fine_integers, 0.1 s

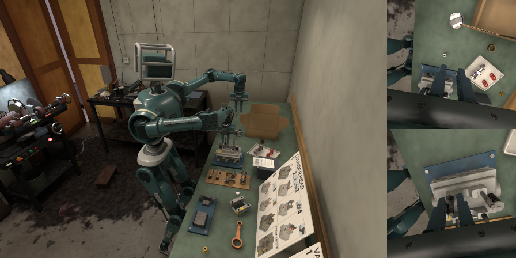R 391 101 113, 0 -1 -100, 100 -1 0, 20. L 447 281 251, 0 -1 -100, 100 -1 0, 20. Base. Camera 552 -1034 882, -26 82 -51, 96 27 -6
39086,10078,11322,22359,22048,-97,1965,44718,28107,25089,22254,22067,-28,1964,0,0,0

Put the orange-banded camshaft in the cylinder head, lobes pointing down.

39086,10079,14022,22356,22048,-106,1965,44689,28131,25103,22253,22065,-26,1964,3,17,-1
